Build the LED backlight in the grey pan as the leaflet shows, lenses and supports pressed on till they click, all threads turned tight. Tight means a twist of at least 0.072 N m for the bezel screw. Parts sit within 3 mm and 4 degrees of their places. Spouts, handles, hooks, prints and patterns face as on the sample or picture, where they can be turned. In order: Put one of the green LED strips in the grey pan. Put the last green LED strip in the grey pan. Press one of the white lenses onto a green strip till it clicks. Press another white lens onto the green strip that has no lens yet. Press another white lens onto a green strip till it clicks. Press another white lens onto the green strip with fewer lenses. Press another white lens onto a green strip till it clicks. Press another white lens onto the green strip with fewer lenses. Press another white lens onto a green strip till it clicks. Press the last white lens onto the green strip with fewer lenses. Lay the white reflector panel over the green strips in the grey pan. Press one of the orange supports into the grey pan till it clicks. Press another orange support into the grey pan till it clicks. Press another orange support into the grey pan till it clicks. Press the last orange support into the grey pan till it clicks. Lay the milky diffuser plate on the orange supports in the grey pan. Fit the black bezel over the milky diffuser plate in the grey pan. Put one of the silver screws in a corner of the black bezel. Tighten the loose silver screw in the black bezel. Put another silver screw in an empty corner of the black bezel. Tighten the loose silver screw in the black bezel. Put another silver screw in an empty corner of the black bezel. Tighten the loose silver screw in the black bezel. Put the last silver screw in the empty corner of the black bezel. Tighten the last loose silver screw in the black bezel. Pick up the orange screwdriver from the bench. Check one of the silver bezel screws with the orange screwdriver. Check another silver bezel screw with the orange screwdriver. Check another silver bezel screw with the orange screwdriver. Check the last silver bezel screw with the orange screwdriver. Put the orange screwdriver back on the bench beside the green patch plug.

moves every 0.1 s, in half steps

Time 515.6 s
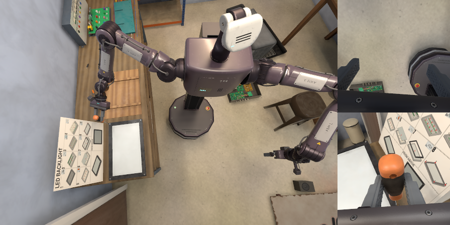C573 R378734310477550417404501527032e429634383 L659756256500600500400500504110e667639314

B486485475
B476475458
B468467445
B463462438
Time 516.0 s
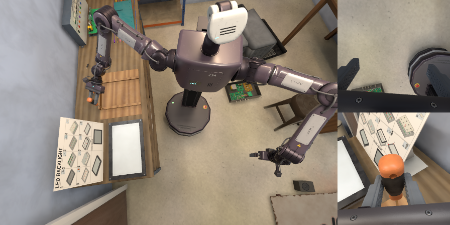C573 R360734347466550421408501540032e422635407 L631756254500600500402500518110e651639312

B461461436
B463464438
B469469446
B476476459
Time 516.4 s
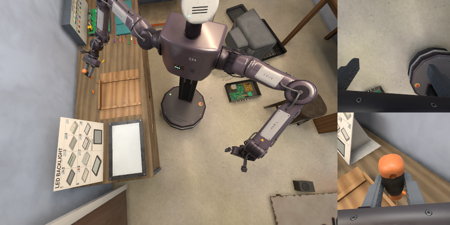C573 R344734398453550427417501555032e416634448 L594755259500600500406500535110e623639310

B486486475
B495495491
hold
hold
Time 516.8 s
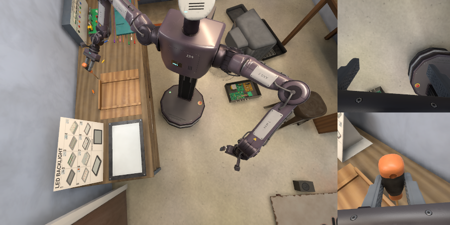C573 R344734405451550429418501558032e416634457 L590756259500600500407500538110e617639311

hold
hold
hold
hold
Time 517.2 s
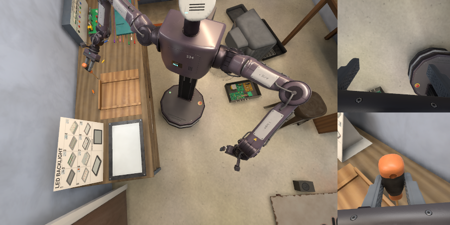C573 R343734406451550429418501558032e416634457 L589756259500600500407500538110e617639311

hold
hold
R509500511502502494500
R514504525504502483500
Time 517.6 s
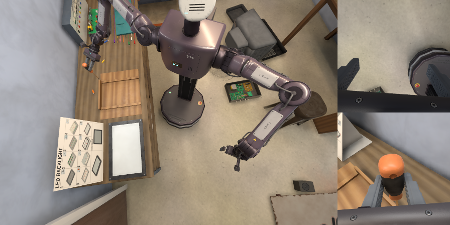C573 R344735407452553430419503558032e417634457 L589756259500600500407500538110e617639311

R521506539507502476500
R525510547509504470500
R527512551510506465500
R529514552510506465500
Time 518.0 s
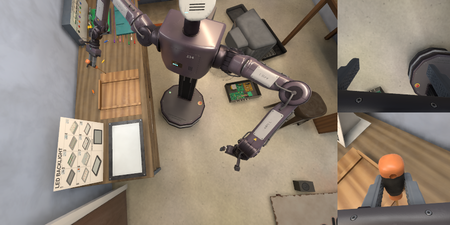C573 R349737417464567435424519562032e419629456 L590756259500600500407500538110e617639311

R529516552512506466500
R528518554513508468500
R528520554515508469500
R529522552516508467500
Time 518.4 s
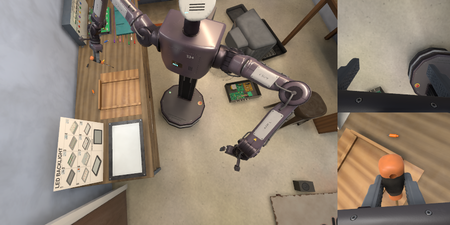C573 R356742428479581444434530568032e418625453 L589756259500600500407500538110e617639311

R529524552516510467500
R529524552516510470500
R528526554516510470500
R529528555518512471500
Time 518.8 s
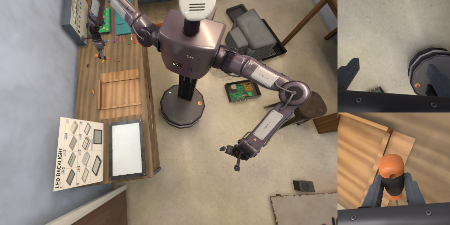C573 R362748440496590456447536577032e415626450 L589756259500600500407500538110e617639311

R529530555520512472500
R529530555521512471500
R529532555522512472500
R528532554523512475500
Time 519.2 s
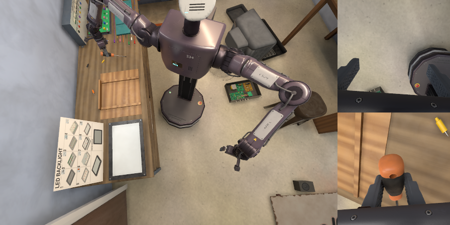C573 R368755452513595470463532587032e410630446 L589756259500600500407500538110e617639311

R528532554523512475500
R529532555523512475500
R529532555525512476500
R529530555526512477500
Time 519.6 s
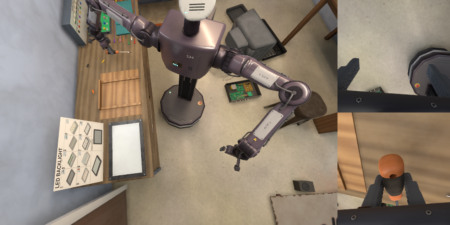C573 R374762463529595485477522595032e404637443 L589756259500600500407500538110e617639311

R529528555527512480500
R528526554528512481500
R525524547528512481500
R521524539526510481500
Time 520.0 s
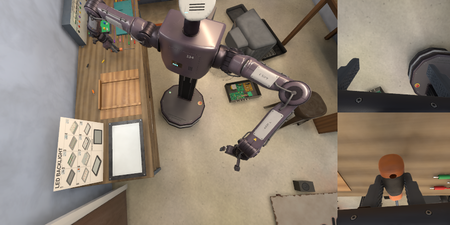C573 R380768474543590501488504599032e400646439 L589756259500600500407500538110e617639311

R516528529515506489500
R511532520505502496500
R507522510
hold
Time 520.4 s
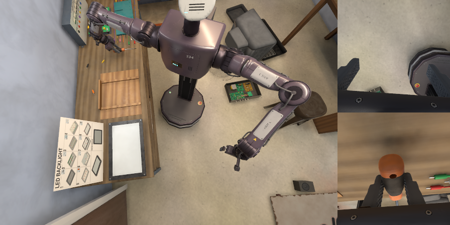C573 R381774478546589504490500599032e398654439 L589756259500600500407500538110e617639311

R502498501
hold
R502500501
R502516501
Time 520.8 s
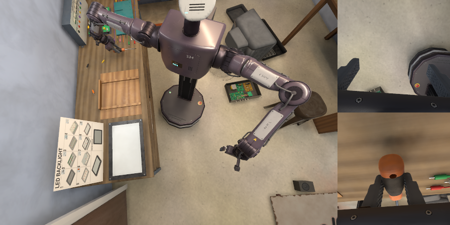C573 R381774478546589504490500599032e398654439 L589756259500600500407500538110e617639311

R500534503
R500540503
R499536502
R500526503502500501500
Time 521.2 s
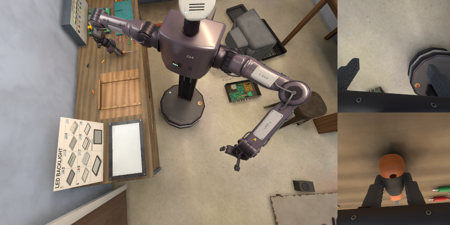C573 R381783478546589504490500599032e398663438 L589756259500600500407500538110e617639311

R503518502
R503508502
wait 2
R502498501
R502500501500500500520
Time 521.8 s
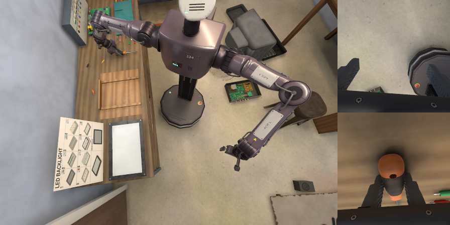C573 R381785478546589505490500599032e398665438 L589756259500600500407500538110e617639311

hold
R502498501
hold
hold
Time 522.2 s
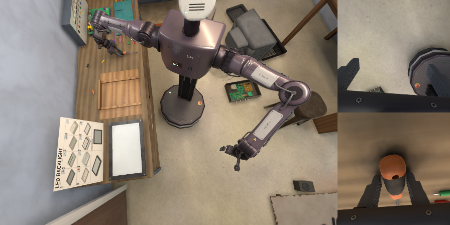C573 R381785478546589505490499599048e398665438 L589756259500600500407500538110e617639311

hold
R502496501
R502478501
R504456501
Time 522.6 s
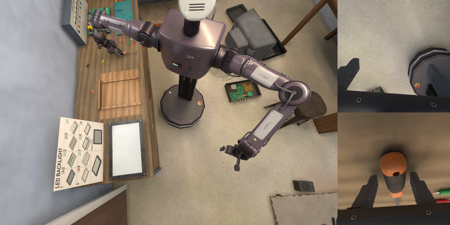C573 R381783478546589505490500599052e398663438 L589756259500600500407500538110e617639311

R515434493
R527418482500500500533
R544420470
R560430457498500499500
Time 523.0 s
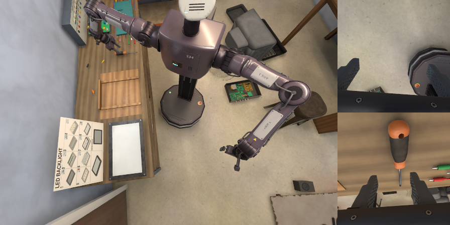C573 R386767474545589505490499599052e400644438 L589756259500600500407500538110e617639311

R565436453
R561440455e532420493
R549452466
R535468478
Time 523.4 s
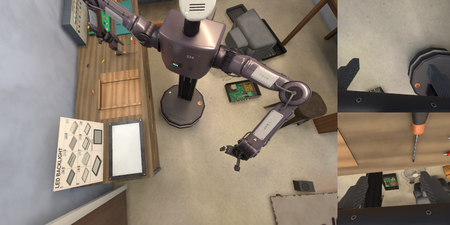C573 R399755464545589505490500599085e406626436 L590756259500600500407500538110e617639311

R519484491
hold
R500500500
hold
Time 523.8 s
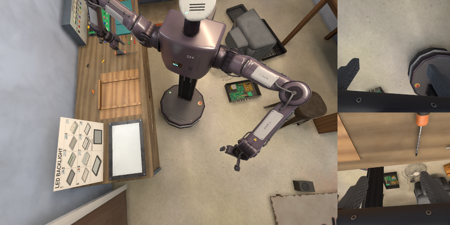C573 R401753463546589505490500599085e408624435 L589756259500600500407500538110e617639311

R502500501
hold
hold
hold
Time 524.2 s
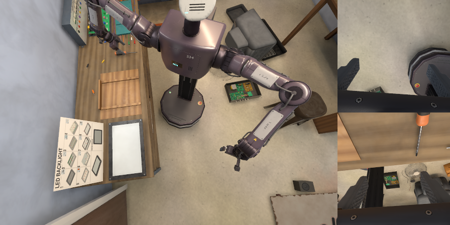C573 R401753463546589505490500599085e408624435 L590756259500600500407500538110e617639311

hold
hold
hold
hold
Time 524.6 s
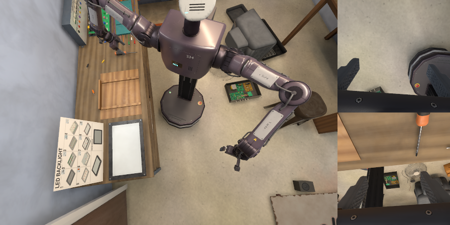C573 R401753463546589505490500599085e408624436 L589756259500600500407500538110e617639311

done
